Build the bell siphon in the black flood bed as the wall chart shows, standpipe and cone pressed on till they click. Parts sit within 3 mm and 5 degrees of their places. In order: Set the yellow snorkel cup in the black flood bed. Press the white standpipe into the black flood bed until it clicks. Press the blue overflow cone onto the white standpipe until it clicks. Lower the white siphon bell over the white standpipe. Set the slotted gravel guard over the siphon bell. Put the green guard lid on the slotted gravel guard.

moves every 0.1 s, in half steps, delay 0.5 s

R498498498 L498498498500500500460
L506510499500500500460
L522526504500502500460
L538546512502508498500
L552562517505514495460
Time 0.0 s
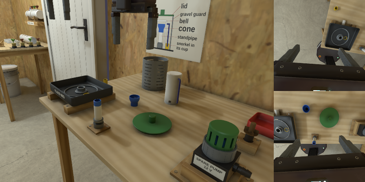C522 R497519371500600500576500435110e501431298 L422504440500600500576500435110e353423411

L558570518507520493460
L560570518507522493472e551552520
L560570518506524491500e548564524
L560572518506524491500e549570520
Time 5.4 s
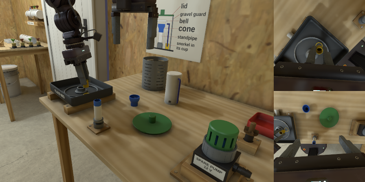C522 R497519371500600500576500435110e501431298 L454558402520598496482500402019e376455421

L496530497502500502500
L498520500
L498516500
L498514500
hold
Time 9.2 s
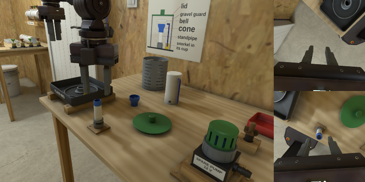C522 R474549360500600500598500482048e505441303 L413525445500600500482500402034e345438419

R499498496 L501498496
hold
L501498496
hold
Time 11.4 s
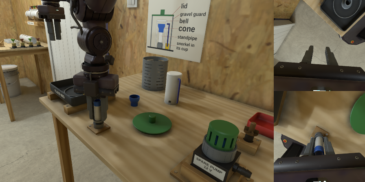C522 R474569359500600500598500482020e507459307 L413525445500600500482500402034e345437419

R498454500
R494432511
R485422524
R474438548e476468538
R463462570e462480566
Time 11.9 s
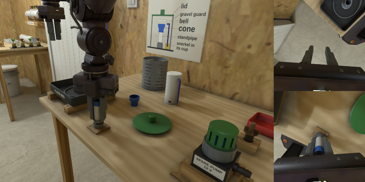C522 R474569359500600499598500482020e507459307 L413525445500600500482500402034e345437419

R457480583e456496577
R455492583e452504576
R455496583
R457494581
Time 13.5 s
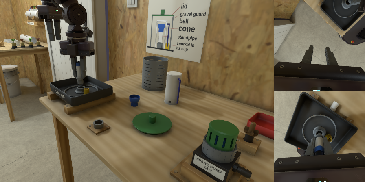C522 R446555410500600499598500482020e471457344 L413525446500600500482500402034e345437419

R499510496
R499522496
R498526498
R500524498
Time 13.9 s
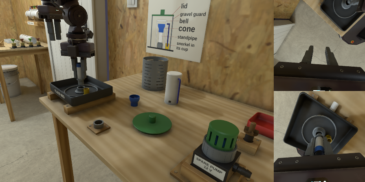C522 R447555410500600499598500482020e471457345 L413525445500600500482500402034e345437419

R501522496
R499516496
R499508496
hold
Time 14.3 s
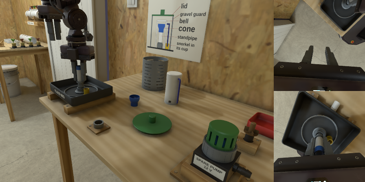C522 R447558410500600499598500482020e471459345 L413525445500600500482500402034e345437419

hold
hold
R501508496
R501514496
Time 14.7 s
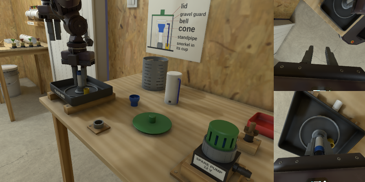C522 R447563410500600499598500482020e470462346 L413525446500600500482500402034e345437419

R501520496
R501526496
R499530496
R499532496
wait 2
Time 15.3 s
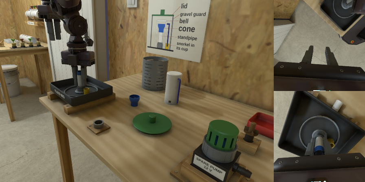C522 R447563410500600500598500482020e470463346 L413525445500600500482500402034e346437419

R499522496
R499510496
R499502496
R499496496
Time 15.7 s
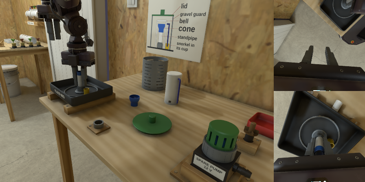C522 R447563410500600500598500482020e469463346 L413525445500600500482500402034e346437419

hold
R499494496
hold
hold
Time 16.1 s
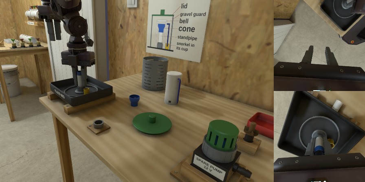C522 R447563410500600500598500482020e470463346 L413525445500600500482500402034e346438419

R499494496498500500516
hold
hold
hold
R501500496
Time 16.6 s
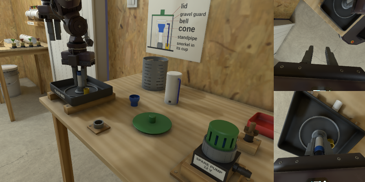C522 R447563410500600500598500482020e471463345 L413525446500600500482500402034e345437419

hold
hold
hold
hold
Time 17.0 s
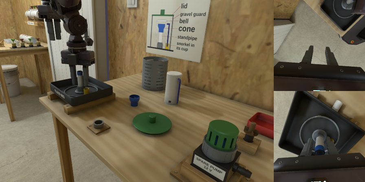C522 R446562410500600499598500482036e470463346 L413525445500600500482500402034e345437419

hold
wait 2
R501498494
hold
hold
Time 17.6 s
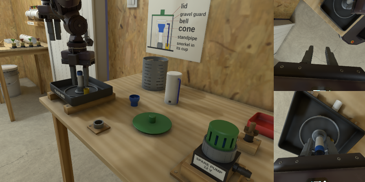C522 R447563410500600499598500482036e470463346 L413525446500600500482500402034e345437419

hold
R498474498
R498444498
R503418496e502448492
R509408494500500500530
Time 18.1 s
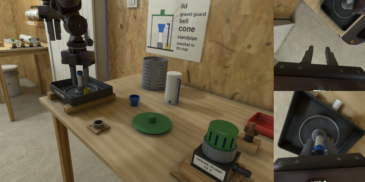C522 R447563410500600499598500482036e470463346 L413525446500600500482500402034e345437419

R541430488500496500500
R575466481500494500500
R597496477500492500500
R603514476500490500500
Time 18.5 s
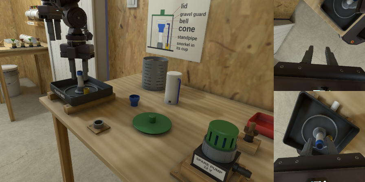C522 R446557410500600499598500482036e471459345 L413525446500600500482500402034e345437419

R601520475500490500500
R599520475500492500500e531504476
R599520473500492500500e527506479
R599524475502490500500e524514482
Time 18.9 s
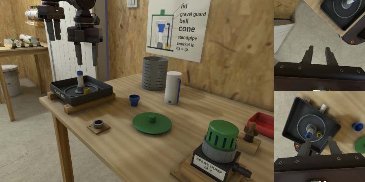C522 R455542408500600499599500484047e476449340 L413525445500600500482500402034e345437419

R586544479502490500500
R569560483500492498500
R539560488e505554507
R514548493500498500500
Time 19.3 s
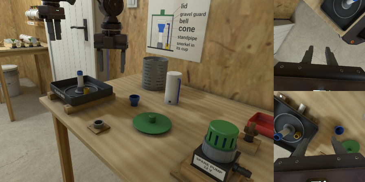C522 R481547403500600499600500492066e486450333 L413525446500600500482500402034e345437419

R503528495
hold
hold
hold
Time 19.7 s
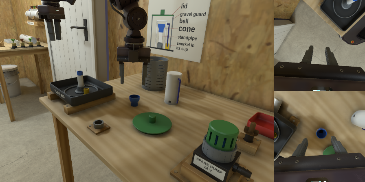C522 R499558399500600499600500499066e491455330 L413525445500600500482500402034e345438419

R498516498502500498488
R498536498
R499546496
R501544496e490546510
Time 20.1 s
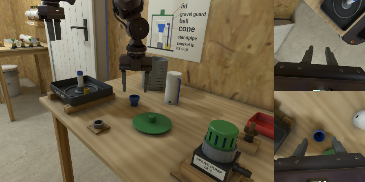C522 R500563399500600499600500500066e491461331 L413525446500600500482500402034e345437419

R500532498
R499518496500500500460
R499508496500500500460
R501502496500500500460
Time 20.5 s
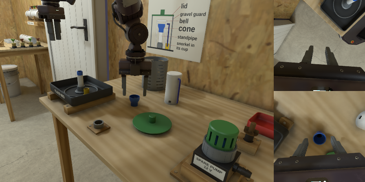C522 R499568399500600500600500500056e491463331 L413525445500600500482500402034e345437419

hold
hold
hold
R499480496
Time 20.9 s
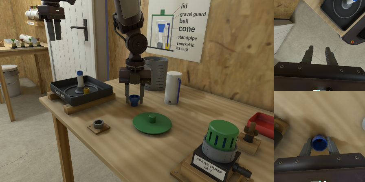C522 R499575399500600500600500500038e490470332 L413525446500600500482500402034e345437419

R495454497
R484428501
R469416502
R452420505
R437432510
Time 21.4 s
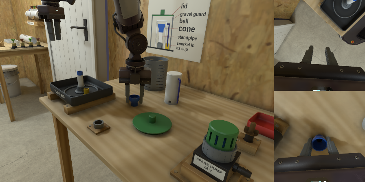C522 R499575399500600500600500500038e490470333 L413525445500600500482500402034e345437419

R424446513e474468519
R415458516
R411464515
R411466517
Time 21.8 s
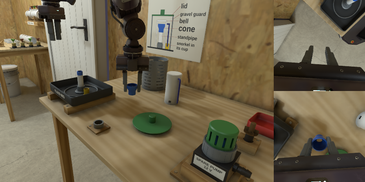C522 R496561400500600500600500500038e492462330 L413525445500600500482500402034e345437419

R411468517e453476529
R411468515e449474530
R413472515e449488530
R420482514e451498529
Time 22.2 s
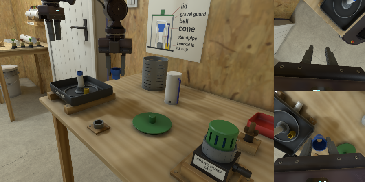C522 R480548403501600500600499500038e488454333 L413525446500600500482500402034e345437419

R445506509
R475524503
R494520499
R501506496
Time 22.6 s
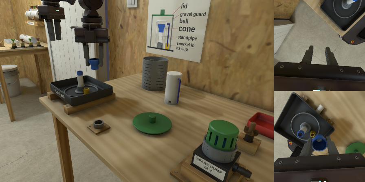C522 R459541407501600500600499500038e479449338 L413525446500600500482500402034e345437419

hold
R499498496
R498500498
R498508498
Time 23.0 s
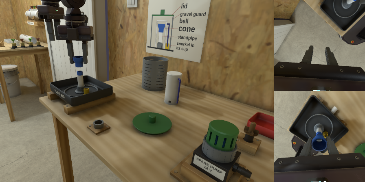C522 R447542410501600500600499500038e472451343 L413525446500600500482500402034e345437419

R499516496
R501520496
R501520496
R501516496
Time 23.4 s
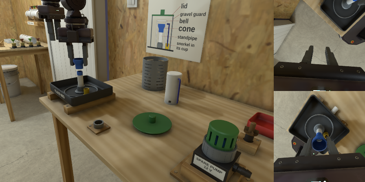C522 R447543410500600500600500500038e472451343 L413525445500600500482500402034e345437419

R501512496
R501506496
R499502496
hold
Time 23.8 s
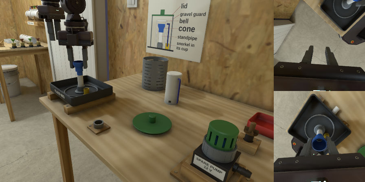C522 R446546410500600500600500500038e472453344 L413525446500600500482500402034e345437419

hold
R499508496
R499514496
R501520496
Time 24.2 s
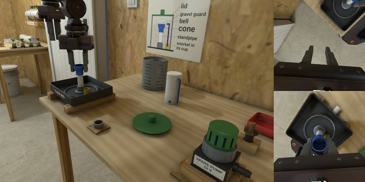C522 R447549410500600500600500500038e472455344 L413525445500600500482500402034e345437419

R501526496500500500500
R501530496
R501532496
hold
hold
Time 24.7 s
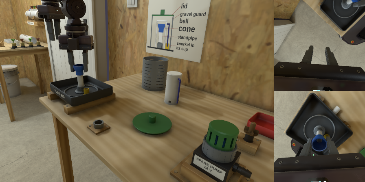C522 R447549410500600500600500499038e472455344 L413525445500600500482500402034e345437419

R499520496
R499510496
R499502496
R499496496
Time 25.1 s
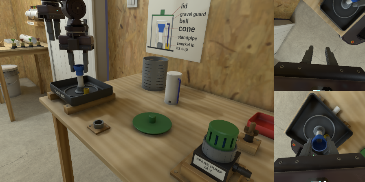C522 R447549410500600501600500499038e471456344 L413525445500600500482500402034e346437419

hold
R499494496
hold
hold
R499494496500500500516
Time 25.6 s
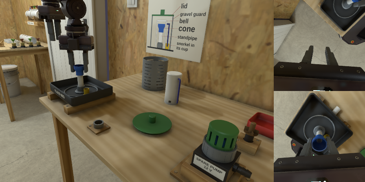C522 R447549410500600500600500500038e472455344 L413525446500600500482500402034e346438419

hold
hold
hold
hold
hold
